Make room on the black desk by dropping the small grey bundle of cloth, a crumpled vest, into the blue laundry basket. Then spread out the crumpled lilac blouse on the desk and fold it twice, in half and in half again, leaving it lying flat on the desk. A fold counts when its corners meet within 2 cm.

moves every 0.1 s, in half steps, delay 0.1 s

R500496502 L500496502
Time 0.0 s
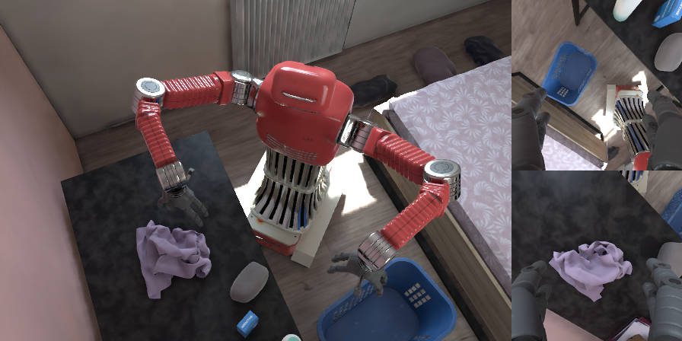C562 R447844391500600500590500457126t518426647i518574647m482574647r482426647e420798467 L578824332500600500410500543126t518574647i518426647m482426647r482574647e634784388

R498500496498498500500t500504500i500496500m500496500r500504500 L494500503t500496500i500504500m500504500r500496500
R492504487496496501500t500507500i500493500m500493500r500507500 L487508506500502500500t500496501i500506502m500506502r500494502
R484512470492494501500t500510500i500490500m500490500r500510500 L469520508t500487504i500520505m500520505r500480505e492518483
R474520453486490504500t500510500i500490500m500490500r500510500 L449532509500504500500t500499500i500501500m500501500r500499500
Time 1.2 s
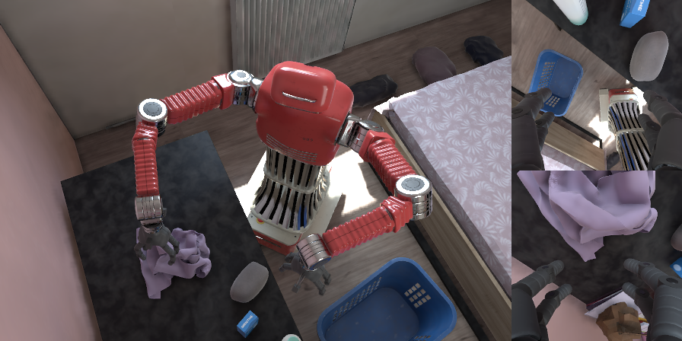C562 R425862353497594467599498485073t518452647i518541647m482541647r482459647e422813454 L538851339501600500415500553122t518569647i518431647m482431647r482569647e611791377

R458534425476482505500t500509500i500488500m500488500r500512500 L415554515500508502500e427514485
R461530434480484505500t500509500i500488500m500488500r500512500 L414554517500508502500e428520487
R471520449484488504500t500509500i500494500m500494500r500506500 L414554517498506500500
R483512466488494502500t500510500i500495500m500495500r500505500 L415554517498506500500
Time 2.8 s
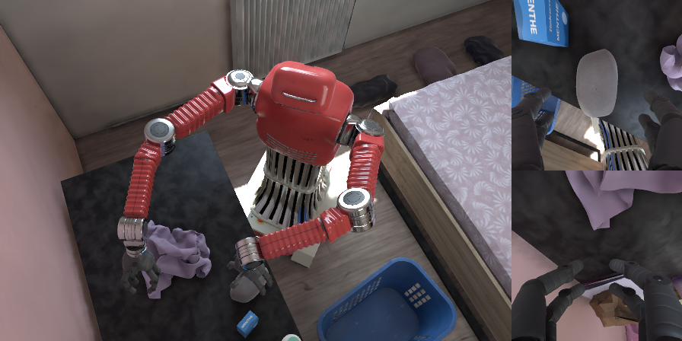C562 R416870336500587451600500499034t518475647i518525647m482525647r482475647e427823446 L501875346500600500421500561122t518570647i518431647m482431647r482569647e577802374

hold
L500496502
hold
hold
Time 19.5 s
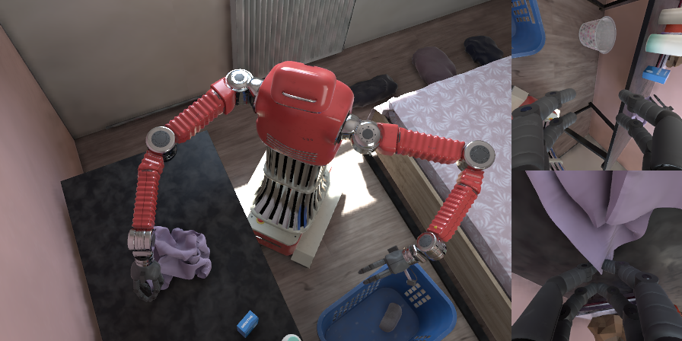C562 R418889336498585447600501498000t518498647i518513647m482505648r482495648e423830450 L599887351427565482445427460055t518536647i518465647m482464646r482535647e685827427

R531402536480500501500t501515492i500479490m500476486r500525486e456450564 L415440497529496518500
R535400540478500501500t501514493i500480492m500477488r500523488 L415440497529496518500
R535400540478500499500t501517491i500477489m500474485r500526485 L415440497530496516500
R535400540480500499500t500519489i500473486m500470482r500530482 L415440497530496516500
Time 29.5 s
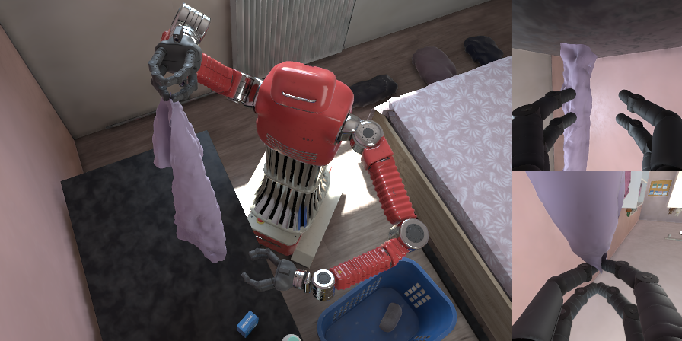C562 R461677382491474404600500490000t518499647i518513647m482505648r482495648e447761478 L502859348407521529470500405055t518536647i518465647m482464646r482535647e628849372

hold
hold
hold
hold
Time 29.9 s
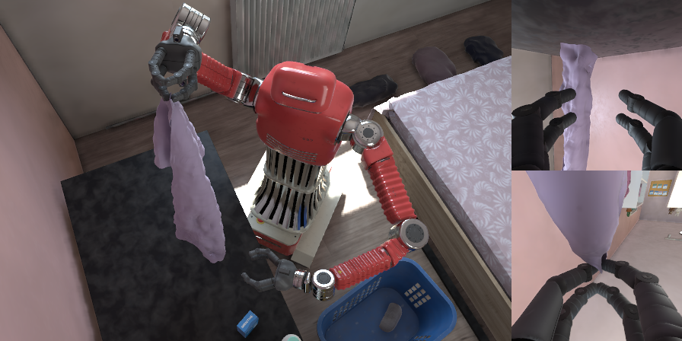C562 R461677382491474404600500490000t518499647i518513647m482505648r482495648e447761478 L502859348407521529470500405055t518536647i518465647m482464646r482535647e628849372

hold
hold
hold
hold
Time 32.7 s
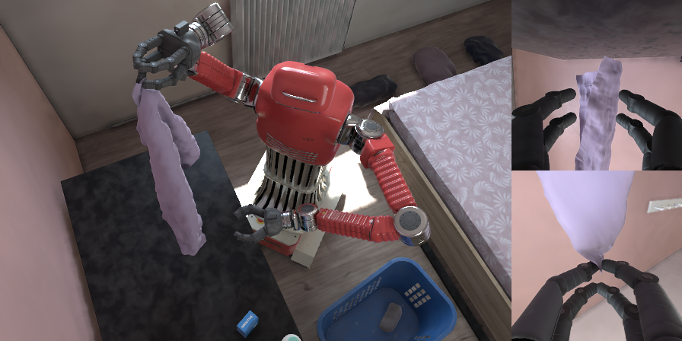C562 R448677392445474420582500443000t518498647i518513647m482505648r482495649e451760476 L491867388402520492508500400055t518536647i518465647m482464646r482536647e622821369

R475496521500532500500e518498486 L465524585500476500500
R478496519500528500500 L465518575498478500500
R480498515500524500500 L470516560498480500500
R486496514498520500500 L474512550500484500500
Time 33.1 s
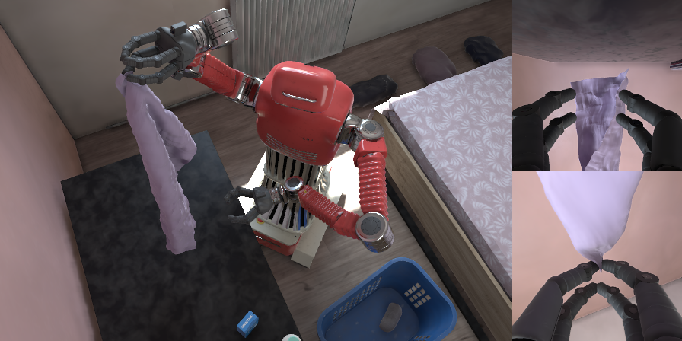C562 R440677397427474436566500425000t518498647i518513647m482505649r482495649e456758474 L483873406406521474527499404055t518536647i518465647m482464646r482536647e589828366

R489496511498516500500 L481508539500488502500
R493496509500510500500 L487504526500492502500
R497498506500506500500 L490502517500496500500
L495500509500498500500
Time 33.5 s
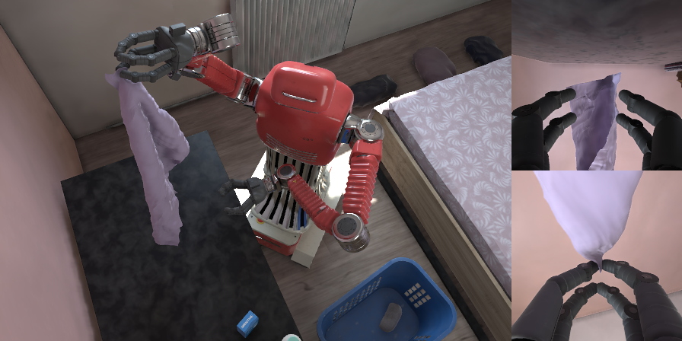C562 R438677398422474443559500420000t518498647i518513647m482505649r482495649e458758473 L480875413408521468533500405055t518536647i518465647m482464646r482536647e578833368

hold
hold
hold
hold
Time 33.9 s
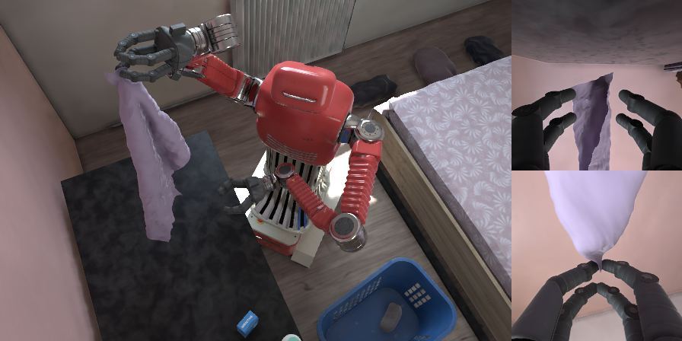C562 R438677398422474443559500419000t518498647i518513647m482505649r482495649e458758473 L480875413408521468533500406055t518536647i518465647m482464646r482536647e577834369

hold
hold
hold
hold
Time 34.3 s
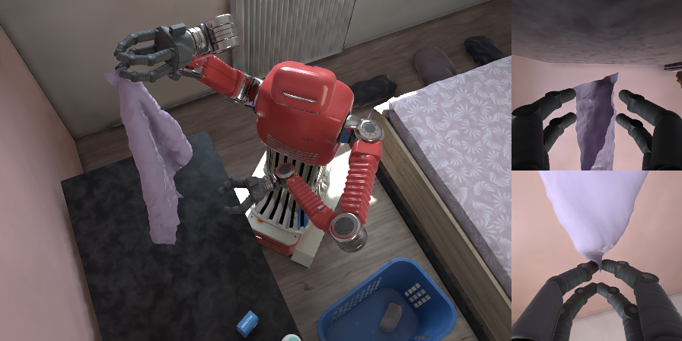C562 R438677398422474443559500419000t518498647i518513647m482505649r482495649e458758473 L480875413408521468533500406055t518536647i518465647m482464646r482536647e577834369

hold
hold
hold
hold
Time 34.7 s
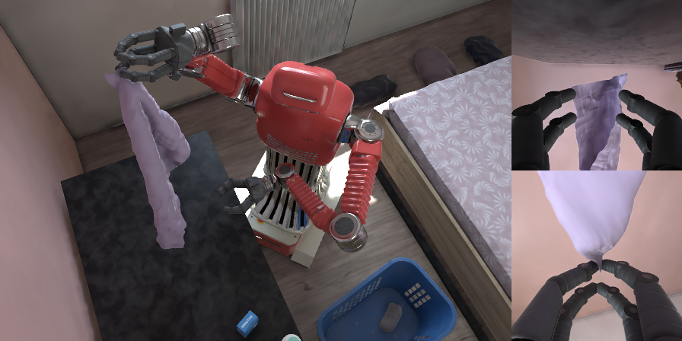C562 R438677398422474443559500419000t518498647i518513647m482505649r482495649e458758473 L480875413408521468533500406055t518536647i518465647m482464646r482536647e577834369

hold
hold
hold
hold
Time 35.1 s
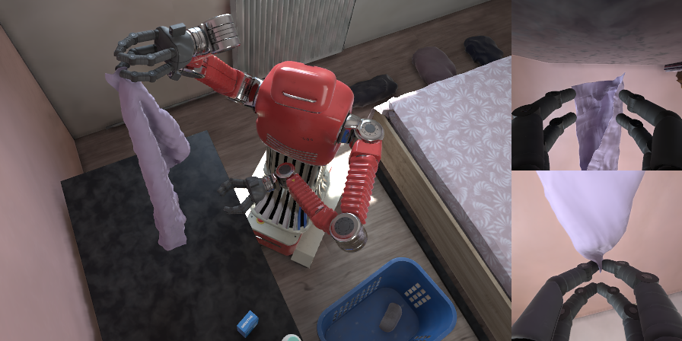C562 R438677398422474443559500419000t518498647i518513647m482505649r482495649e458758473 L480875413408521468533500406055t518536647i518465647m482464646r482536647e577834369

hold
hold
hold
hold
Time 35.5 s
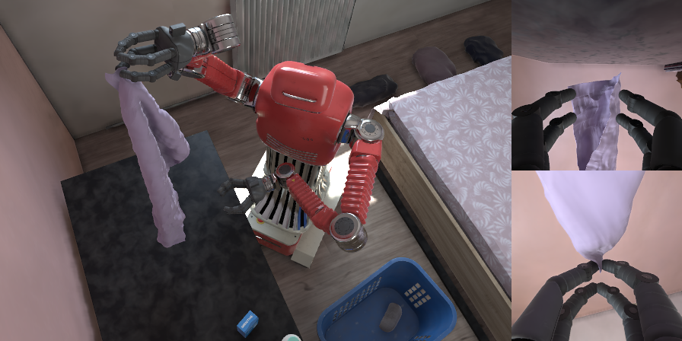C562 R438677398422474443559500419000t518498647i518513647m482505649r482495649e458758473 L480875413408521468533500406055t518536647i518465647m482464646r482536647e577834369

hold
hold
hold
hold
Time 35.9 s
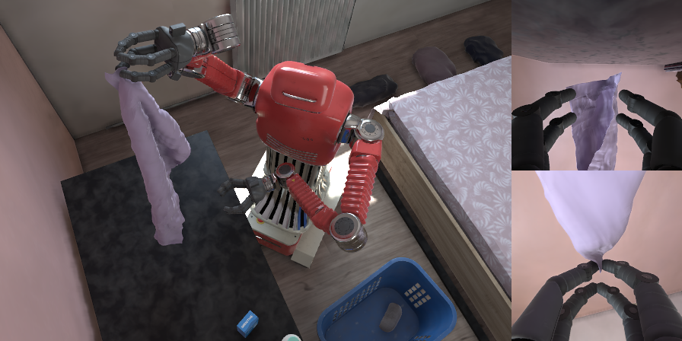C562 R438677398422474443559500419000t518498647i518513647m482505649r482495649e458758473 L480875413408521468533500406055t518536647i518465647m482464646r482536647e577834369

hold
hold
hold
hold
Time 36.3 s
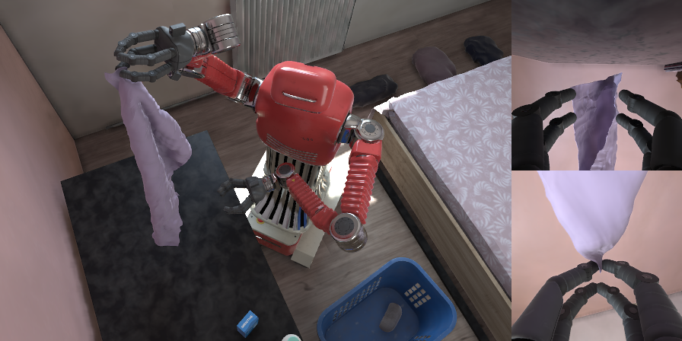C562 R438677398422474443559500419000t518498647i518513647m482505649r482495649e458758473 L480875413408521468533500406055t518536647i518465647m482464646r482536647e577834369

hold
hold
hold
hold
hold
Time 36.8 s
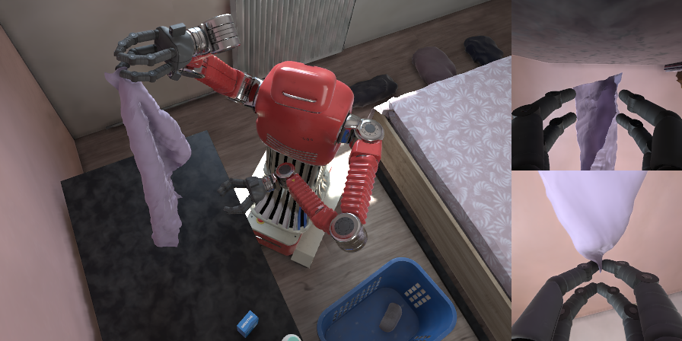C562 R438677398422474443559500419000t518498647i518513647m482505649r482495649e458758473 L480875413408521468533500406055t518536647i518465647m482464646r482536647e577834369

hold
hold
hold
hold
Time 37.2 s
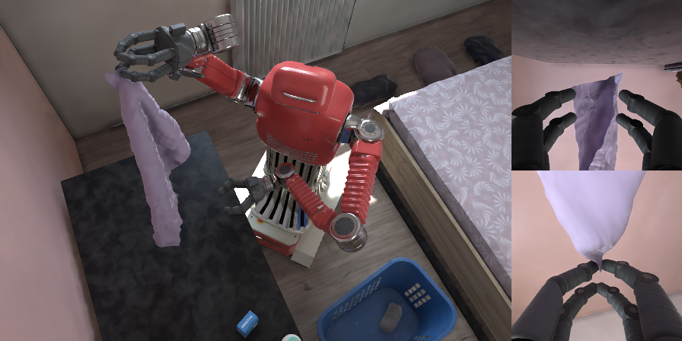C562 R438677398422474443559500419000t518498647i518513647m482505649r482495649e458758473 L480875413408521468533500406055t518536647i518465647m482464646r482536647e577834369

hold
hold
hold
hold
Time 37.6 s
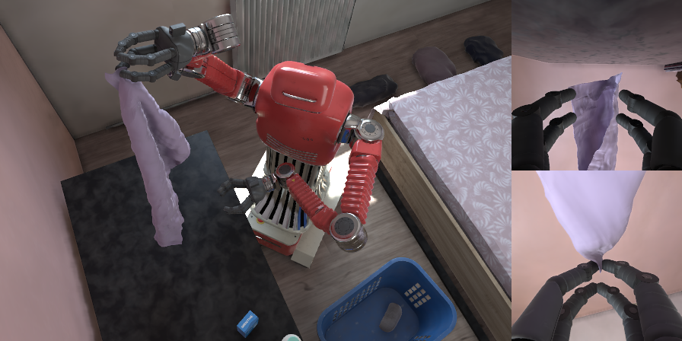C562 R438677398422474443559500419000t518498647i518513647m482505649r482495649e458758473 L480875413408521468533500406055t518536647i518465647m482464646r482536647e577834369

hold
hold
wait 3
L498496502
L491494505e486494504
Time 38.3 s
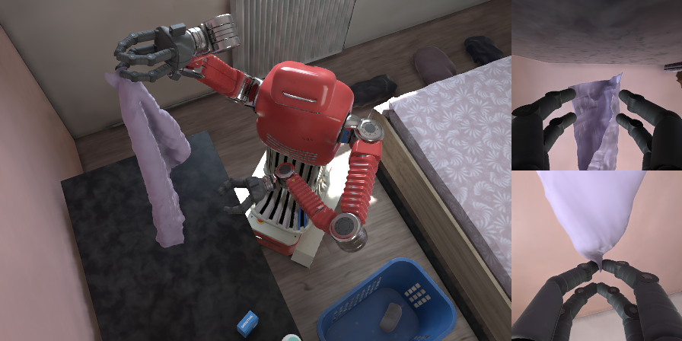C562 R438677398422474443559500419000t518498647i518513647m482505649r482495649e458758473 L479875413408521468533500406055t518536647i518465647m482464646r482536647e577834369

L479494507e477494507
L459490511e461498513
L442486516498500502500e450502517
L426484522e437500524
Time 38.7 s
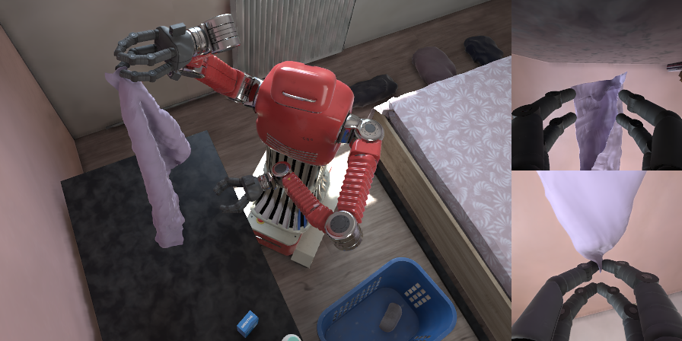C562 R439677398422474443559500419000t518498647i518513647m482505649r482495649e458758473 L473874414408520468533500406055t518536647i518465647m482464646r482536647e569833371

L416484523498500502500e431498529
L412482523e432500533
L416482519498500502500e440500532
L423486514e448500531
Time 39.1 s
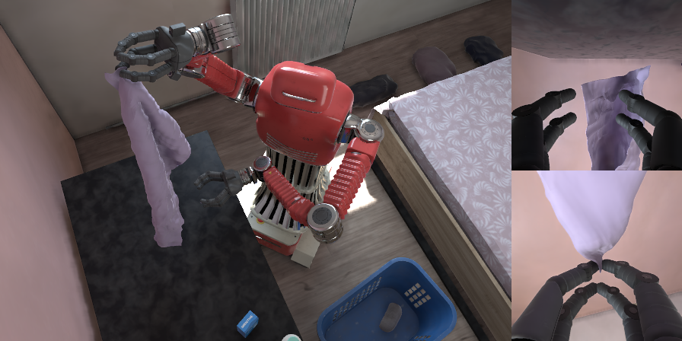C562 R438677398422474443559500419000t518498647i518513647m482505649r482495649e458758473 L454871419407519467533499406055t518536647i518465647m482464646r482536647e554833378

L432488507500500502500e457500528
L441492498
L450494490
L458496487
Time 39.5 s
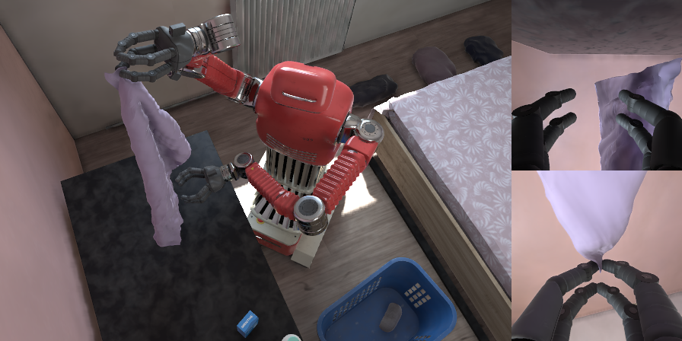C562 R438677398422474443559500419000t518498647i518513647m482505649r482495649e458758473 L441869420407518467534500406055t518536647i518465647m482464646r482536647e548833382

L466498488
L479498493
L487496496
L494496499
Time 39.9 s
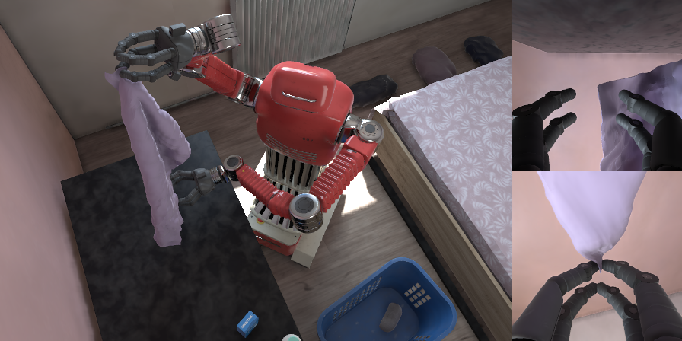C562 R438677398422474443559500419000t518498647i518513647m482505649r482495649e458758473 L433870417407518467533500406055t518536647i518465647m482464646r482536647e545834384

hold
hold
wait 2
L498498500t500498500i500502500m500502500r500498500
L496498499t500494500i500505500m500505500r500495500
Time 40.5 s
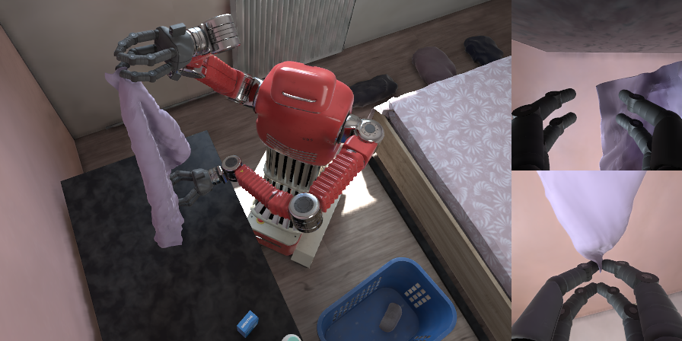C562 R438677398422474443559500419000t518498647i518513647m482505649r482495649e458758473 L432869417407518467533500406055t518536647i518465647m482464646r482536647e545834385

L494496499
L492496499t500494500i500505500m500505500r500495500
L492496499t500494500i500505500m500505500r500495500
L494498499t500494500i500505500m500505500r500495500
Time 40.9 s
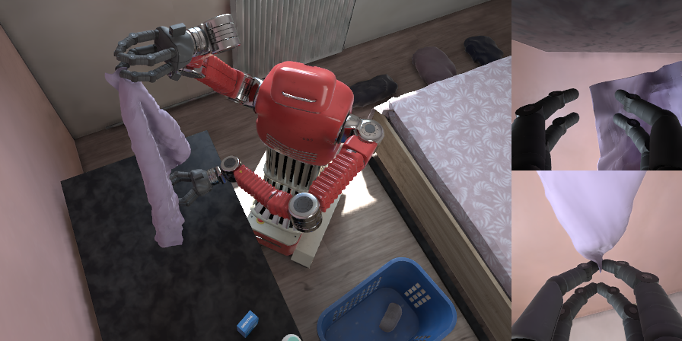C562 R438677398422474443559500419000t518498647i518513647m482505649r482495649e458758473 L430869416407518467533500406044t518529647i518470647m482469647r482530647e544834385

Lt500494500i500505500m500505500r500495500
Lt500494500i500505500m500505500r500495500
L500496502t500494500i500505500m500505500r500495500
Lt500494500i500505500m500505500r500495500
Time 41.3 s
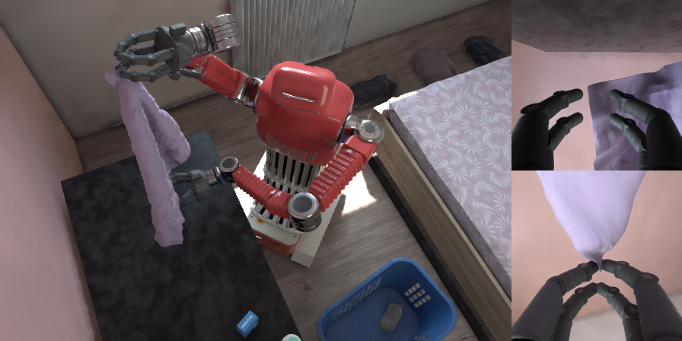C562 R438677398422474443559500419000t518498647i518513647m482505649r482495649e458758473 L430870416407518467533500406032t518523647i518475647m482474647r482525647e544834385

Lt500494500i500505500m500505500r500495500
Lt500494500i500505500m500505500r500495500
Lt500494500i500505500m500505500r500495500
Lt500494500i500505500m500505500r500495500
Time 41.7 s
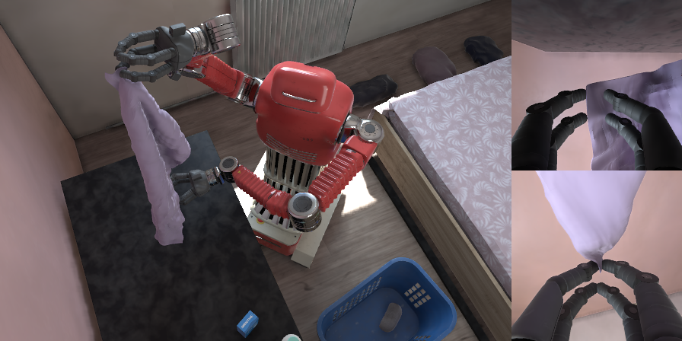C562 R438677398422474443559500419000t518498647i518513647m482505649r482495649e458758473 L430869416407518467533500406017t518514647i518481647m482481647r482519647e544834385

Lt500494500i500505500m500505500r500495500
Lt500494500i500505500m500505500r500495500
Lt500494500i500505500m500505500r500495500
Lt500494500i500505500m500505500r500495500
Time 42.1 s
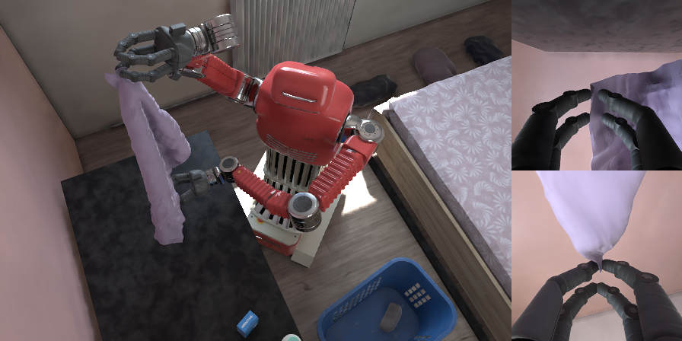C562 R438677398422474443559500419000t518498647i518513647m482505649r482495649e458758473 L430869416407518467533500406004t518507647i518487647m482486647r482513647e544834385

Lt500494500i500505500m500505500r500494500
Li500506500m500505500r500494500
Li500507499m500505500r500494500
Li500503499m500505500r500494500
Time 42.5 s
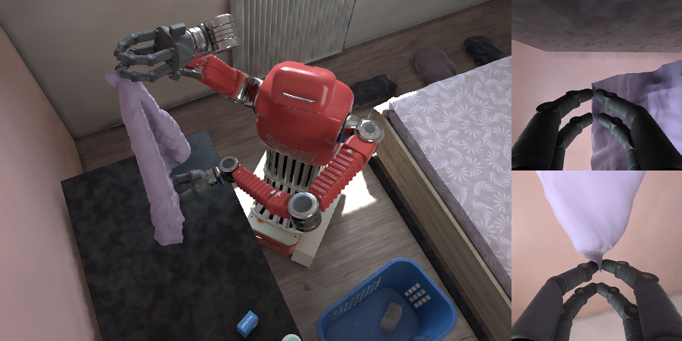C562 R438677398422474443559500419000t518498647i518513647m482505649r482495649e458758473 L430869416407518467533500406000t518504649i518488648m482491647r482508647e544834385

Lt500496498m500506499r500493499
Lm500508499
Lt500491495i500512495m500511495r500489494
Lt500482490i500526487m500525486r500475485
Lt500474483i500537477m500536475r500463474
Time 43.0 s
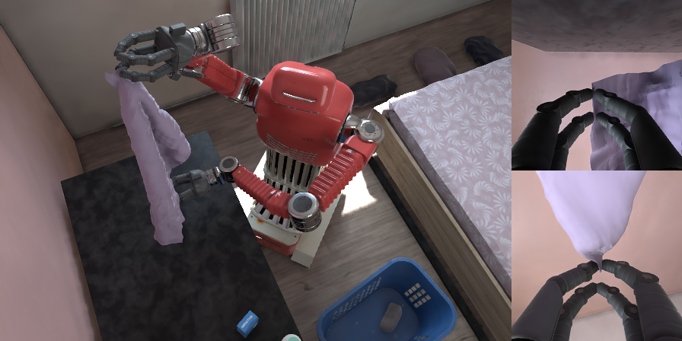C562 R438677398422474443559500419000t518498647i518513647m482505649r482495649e458758473 L430869416407518467533500406000t518503648i518488648m482492649r482507649e544834385

Lt500473482i500539475m500538473r500461472
Lr500463474
Lm500536475
hold
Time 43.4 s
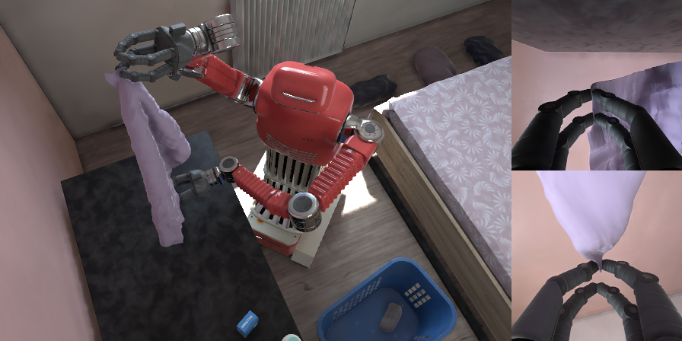C562 R438677398422474443559500419000t518498647i518513647m482505649r482495649e458758473 L430869416407518467533500406000t519500646i518491647m482494647r482504647e544834385

hold
hold
hold
hold
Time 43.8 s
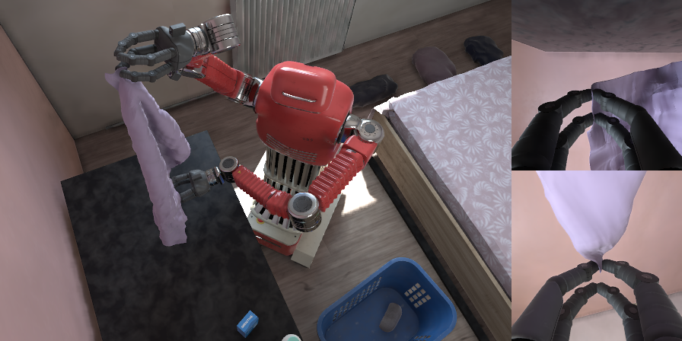C562 R438677398422474443559500419000t518498647i518513647m482505649r482495649e458758473 L430869416407518467533500406000t519500646i518491647m482494647r482504647e544834385

hold
hold
hold
hold
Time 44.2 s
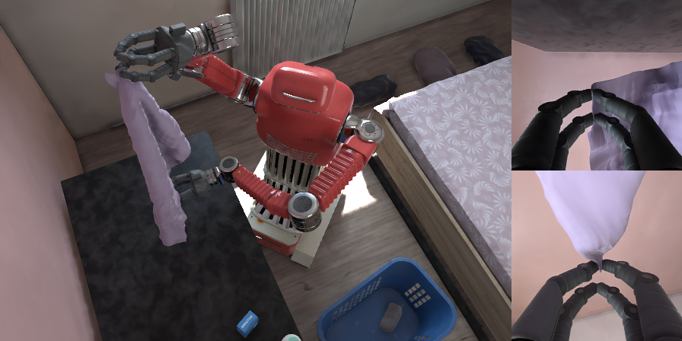C562 R438677398422474443559500419000t518498647i518513647m482505649r482495649e458758473 L430869416407518467533500406000t519500646i518491647m482494647r482504647e544834385

hold
hold
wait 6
R499498506500504500500 L502498504500502500500
R494498513500510500500 L507498505500504500500e504494498
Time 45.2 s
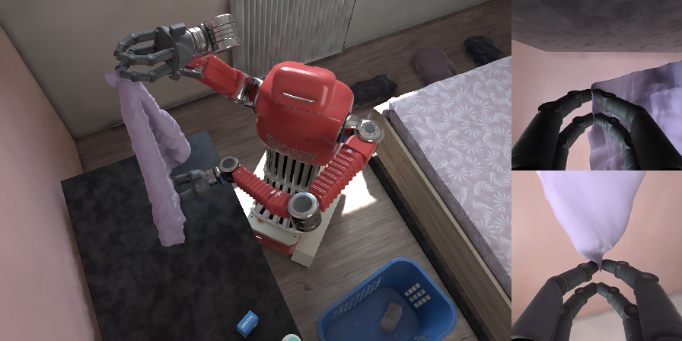C562 R438677398422474443559500419000t518498647i518513647m482505649r482495649e458758473 L430869416407518467533500406000t519500646i518491647m482494647r482504647e544834385

R491500521500518502500 L513498508500508500500e513492490
R485502528502526502500 L517496510500514500500e520494485
R480504535502532502500e505502491 L522498511500516502500e528498480
R479504537502536504500e504506485 L524498515500518502500
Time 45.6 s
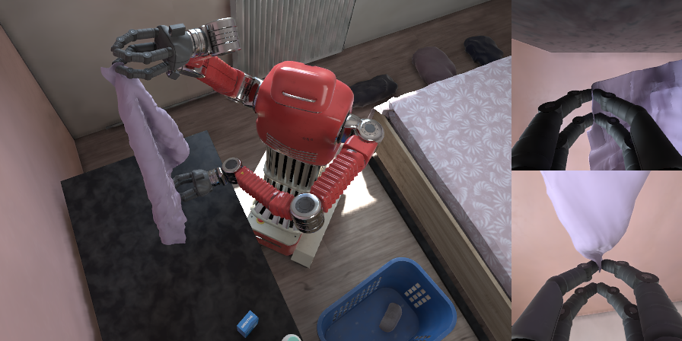C562 R435678403414474455546501411000t518498647i518513647m482505649r482495649e459758472 L432869418405518474526500403000t519500647i518491647m482494647r482504647e548833382

R475506540502538504500t500515492i500478490m500475486r500525486 L526500515500518500500
R475506540500538502500t500514493i500480491m500477488r500523488 L526498515500518500500
R477504541500538502500 L524498517500520500500
R477504541502538504500 L524500517500520500500
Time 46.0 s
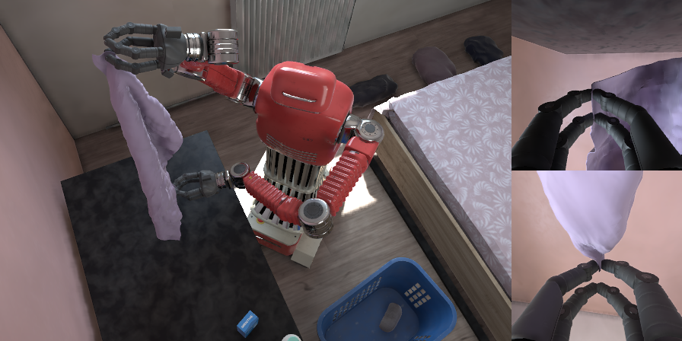C562 R430680411407472477523503403000t518498647i518513647m482505649r482495649e460758471 L437870421403517486515500401000t519501647i518491647m482494647r482504647e553832379

R475506540502538504500 L524500515500520500500
R473506540500538502500 L524498515500520500500
R475506540500538502500 L524498515500518500500
R475506540502538504500 L526498515500518500500
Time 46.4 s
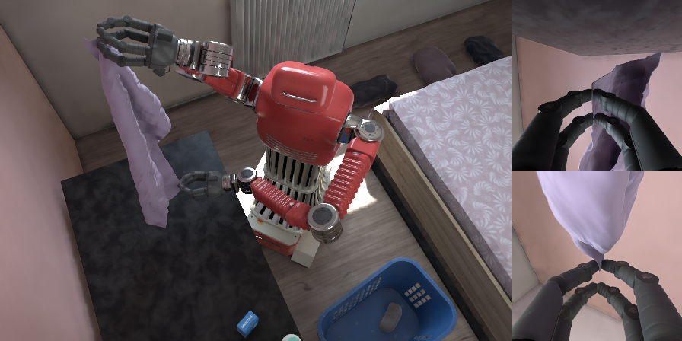C562 R424681421405470507491505401000t518498647i518513647m482505649r482495649e460759469 L443870425402517502498500400000t519501647i518491647m482495647r482505647e562833374

R473508538502538502500 L526498515500518500500
R467510539502538502500 L528500516502518500500
R460516537506536499500 L535500520504518499500e531498488
R448524537509534495500 L544498527506518497500e535496487
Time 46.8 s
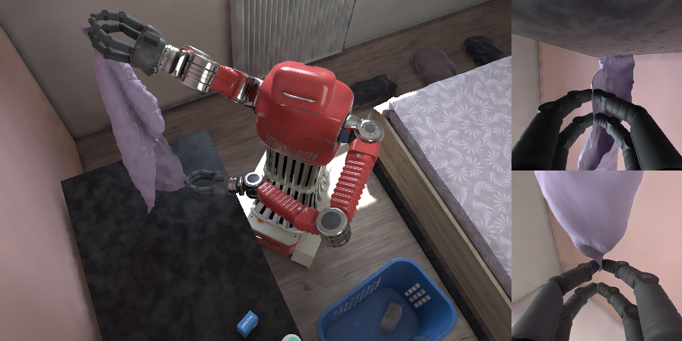C562 R418683429410468530466506406000t518498647i518513647m482505649r482495649e459760468 L448871428402517513487501401000t519501647i518491647m482495647r482505647e567834372

R436534537513532490500 L552498532507518493500
R429542531515530488500 L561500532509518491500
R423546530517530488500e453520514 L563500532509516491500
R421546528515526488500e456520516 L562500528507514493500
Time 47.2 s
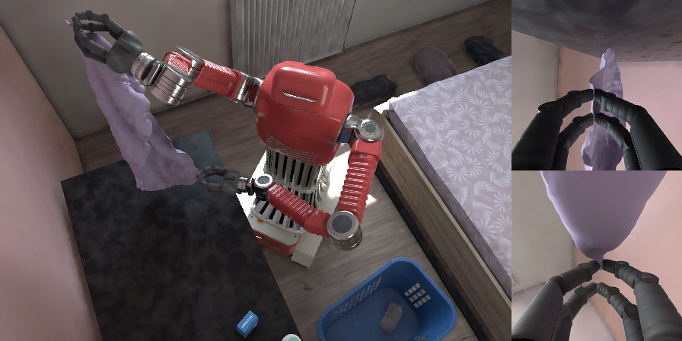C562 R403693438419470550443519420000t518499647i518513647m482505649r482495649e448765470 L461871435407521529473508404000t519501647i518491647m482495647r482505647e577832368

R421546528509516489500 L556494509503510494500
R420548524501506490500 L547486486499506496500
R415552517491494493500 L535478455492500499500
R417550513484482498500 L525474432486494500500
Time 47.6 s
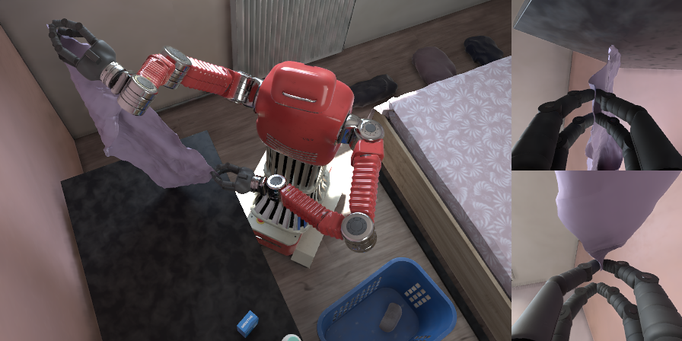C562 R385704443422474557438528427000t518499647i518513647m482505649r482495649e437770475 L473870435409524534467511406000t519501647i518491647m482495647r482505647e589827366

R415550511478474499500 L521468417482490502500
R417548513476472499500 L517468415480490503500
R425546510478474499500e453532542 L515470417482490502500
R437538508482478500500e462528537 L513474432486490502500
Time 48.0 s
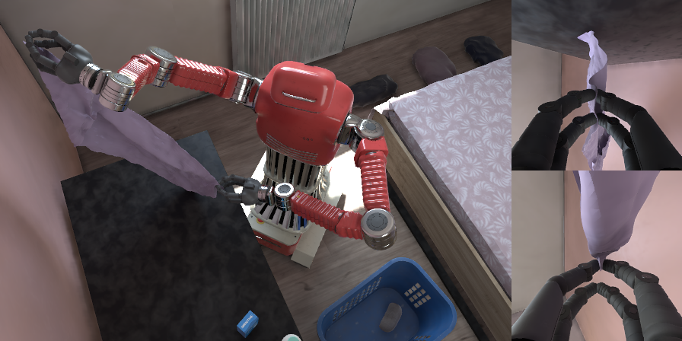C562 R366716445412483545453515413000t518499647i518513647m482505649r482495649e426777483 L477864416407527524474497403000t519501647i518491647m482495647r482505647e601818367

R455526508486484500500e473522528 L510480450488492502500
R472514506492490499500 L506488471492496501500
R490504503 L504492487
R498500502
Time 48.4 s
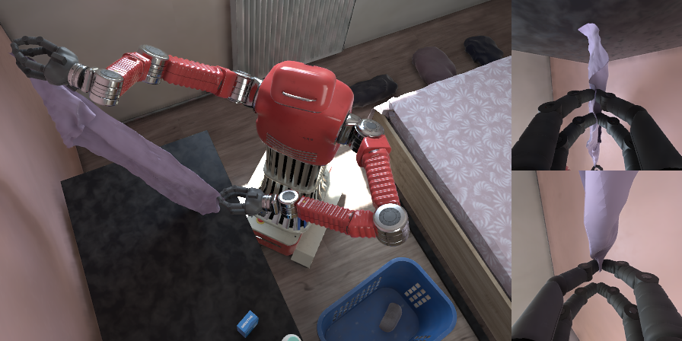C562 R357722445408486537462507408000t519499647i518513647m482505649r482495649e422781487 L478861406406527518479490403000t519500646i518491647m482495647r482505647e605815368

L500496502
hold
hold
hold
